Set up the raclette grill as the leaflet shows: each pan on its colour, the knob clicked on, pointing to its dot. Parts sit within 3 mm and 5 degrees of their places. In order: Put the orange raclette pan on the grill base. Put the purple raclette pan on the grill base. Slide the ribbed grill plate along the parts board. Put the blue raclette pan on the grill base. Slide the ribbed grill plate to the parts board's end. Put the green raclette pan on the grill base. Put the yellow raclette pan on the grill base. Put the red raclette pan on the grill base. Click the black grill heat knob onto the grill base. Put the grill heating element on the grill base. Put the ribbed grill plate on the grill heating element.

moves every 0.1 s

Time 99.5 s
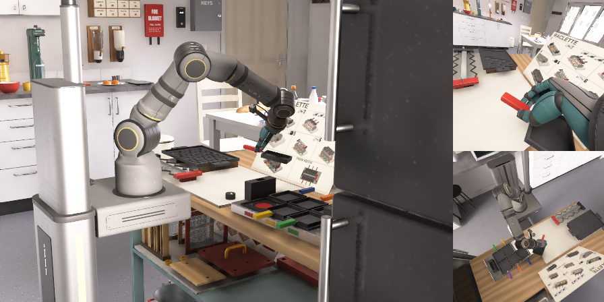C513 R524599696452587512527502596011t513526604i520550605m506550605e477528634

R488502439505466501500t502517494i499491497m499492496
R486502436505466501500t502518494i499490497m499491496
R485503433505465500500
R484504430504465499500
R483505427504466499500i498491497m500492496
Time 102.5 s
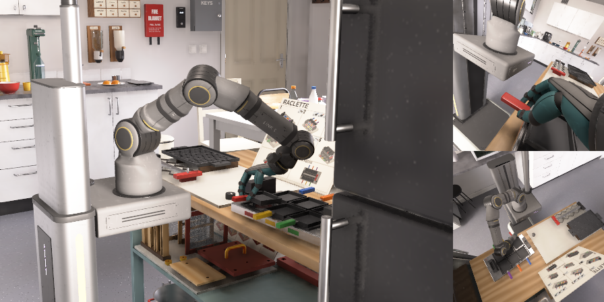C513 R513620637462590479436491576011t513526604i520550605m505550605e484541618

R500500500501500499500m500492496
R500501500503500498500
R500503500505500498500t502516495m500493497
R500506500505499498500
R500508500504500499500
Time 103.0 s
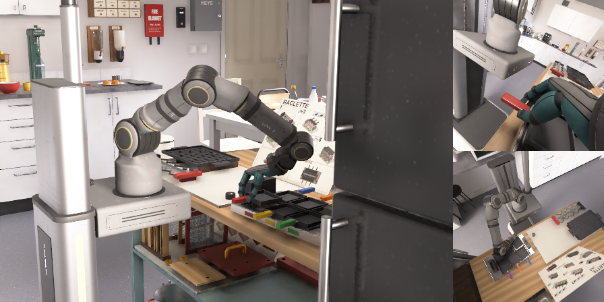C513 R513621637463591483436489576011t513526604i520550605m505550605e484541617

R501508500
R502506500501503500500t501514495i499492497
R503503500500506499500i499493497m500494497
R503502500499508498500t501513496
R502502500498508497500t501514496i499493498
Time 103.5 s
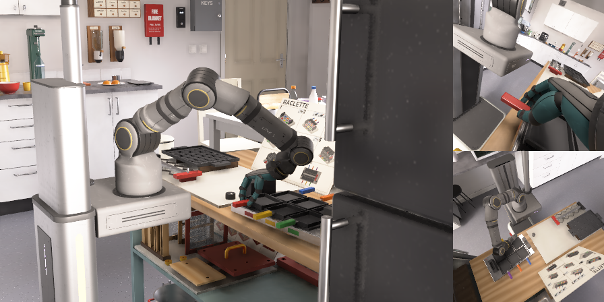C513 R514623637464592486440488579011t513526604i520550605m505550605e484543616

R501503500498507495500t502516495i499492498m499493497e493495495
R499504501498504494500t502517494i498491497m499492496
R499505501498501494500t501509497i499496498m500496498
R499504501498499495500t501500500i500500499m501500500
R500503501t500499500i500501500m501501500
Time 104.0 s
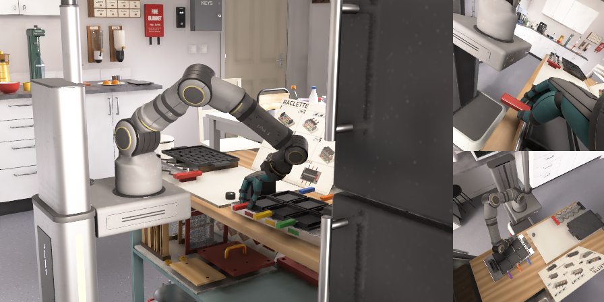C513 R514625637470594485443495582012t512526604i520550605m505551605e481540615

Rt500498500i500502500m500501500
Rt500498500i500502500m500502500
Rt500497500i500503500m500503500
Rt500495500i500507500m500506500
Rt500497500
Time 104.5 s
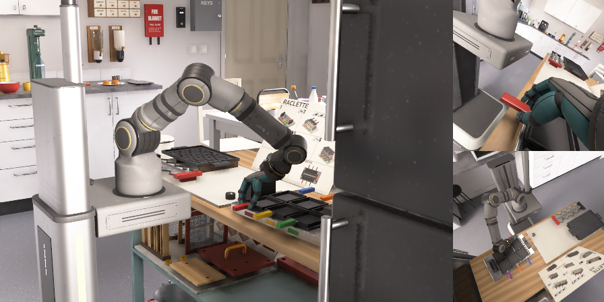C513 R514626637471595485443496582021t512522604i520554605m506555605e481540615

Rm500504500
R500498501
R500493501
R500486501
R500475500
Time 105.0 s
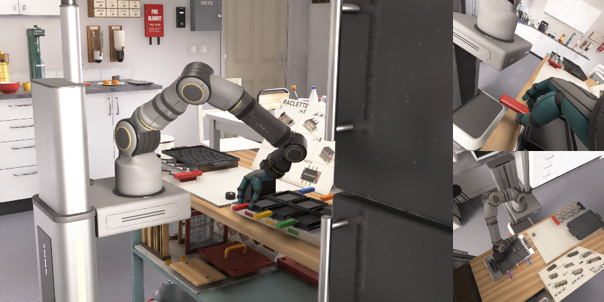C513 R514624638471594485443496582026t512520604i520559605m506559605e480539615

R500468500
R500470500
R500479500
R501489500
hold
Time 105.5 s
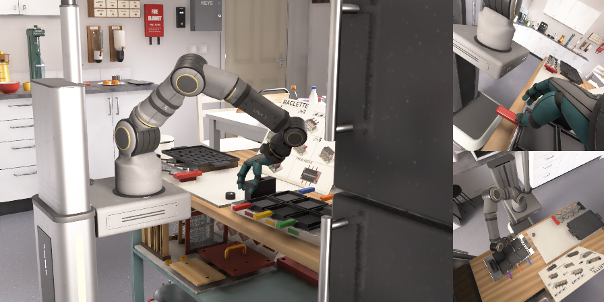C513 R514614637471595484443496582026t512520604i520559605m506559605e477534617

hold
R500499501
hold
hold
B496498500
B485493500
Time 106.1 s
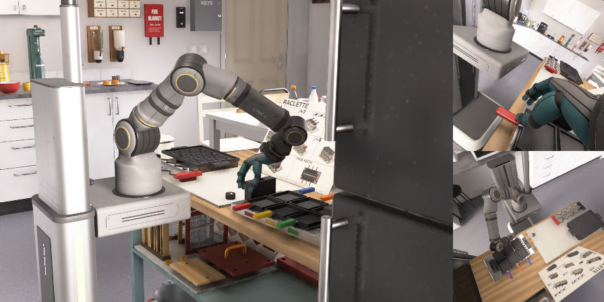C513 R513613637471594484443496582026t512520604i520559605m506559605e476534617

B471487500
B459482500
B454479500
B455480501
B463484501
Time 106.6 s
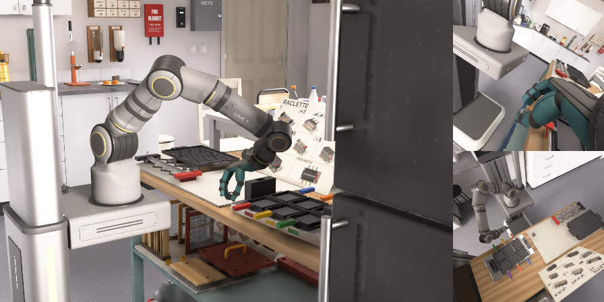C513 R500613616471595485443496582026t512520604i520559605m506559605e465534598

B476489500
hold
hold
R502500502499500500500
hold
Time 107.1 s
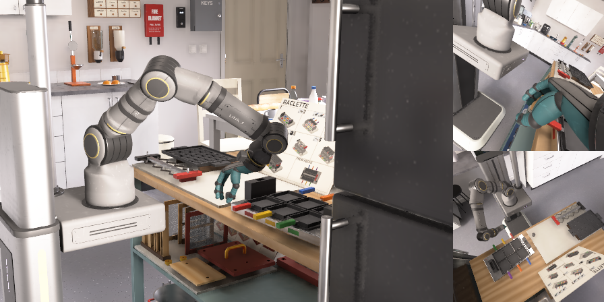C513 R498613612471594484443496582026t512520604i520559605m506559605e461534592

hold
R500500500
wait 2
R500500509500503499500
R501500520501506498500
R501499539502511496500
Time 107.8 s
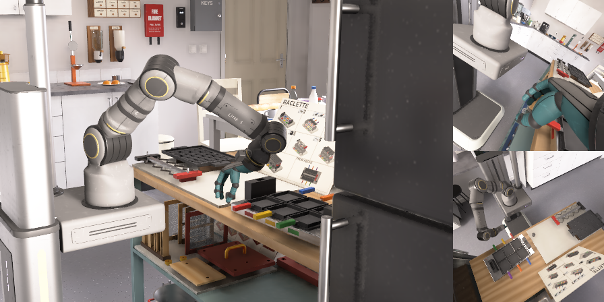C513 R498613615472595485445497583026t512520604i520559605m506559605e461533592

R502499555503516494500t500497500i500503500m500503500
R503499568503520492500t500492500i500508500m500508500
R504499573503523490500t500491500i500509500m500509500
R504499575502524490500
R505499574502524490500
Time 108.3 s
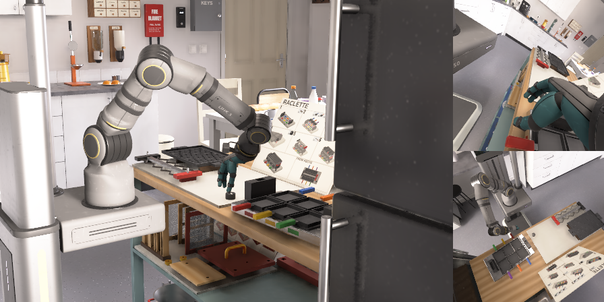C513 R499613642480598495470499595043t512512604i520567605m506567606e457527599

R506500572501524490500
R506501570501524490500
R506508566500524490500
R506516561500522490500
R506524550499518491500
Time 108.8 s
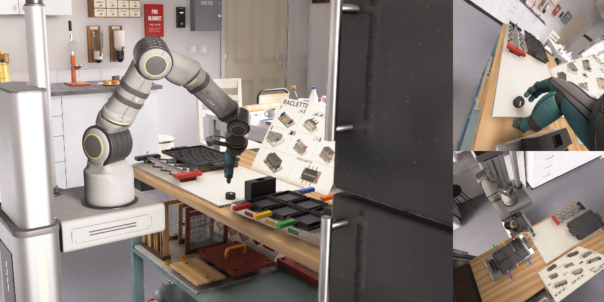C513 R501616671493600500503500600045t512511604i520568605m506568605e455523608

R504526538500514493500
R503521524500509495500
R502514514500506497500
hold
hold
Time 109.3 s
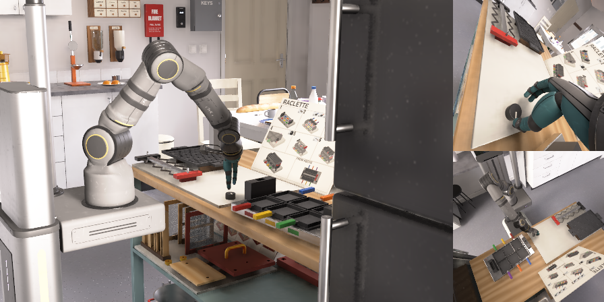C513 R502624682500600500517500599045t512511604i520568605m506568605e460526613

hold
R500500500
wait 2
R501504500
R501508500
R501513500
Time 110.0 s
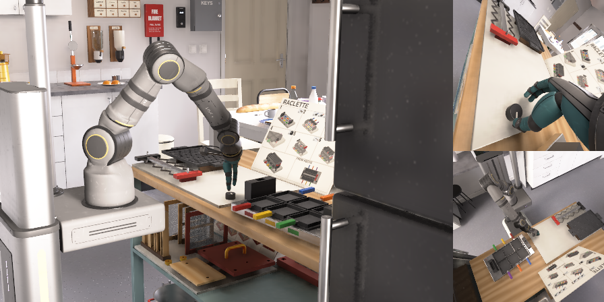C513 R502625682500600500517500598045t512511604i520568605m506568605e461526613

R500516500t500504500i500497500m500497500
R500515500t500506500i500495500m500495500
R500512500m500495500
R500508500t500505500i500495500m500494500
R500505500t500504500i500495500m500494500
